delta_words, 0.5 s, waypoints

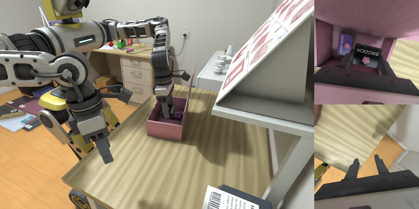R -129 311 292, 16 98 -7, 37 -13 -92, 45. L 44 378 575, 17 98 -4, -27 0 -96, 69. Base. Camera 473, -1 52 85, 100 1 0

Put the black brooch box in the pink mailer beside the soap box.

R right 0 L down 74 tipaway 0 close 2 B500500500
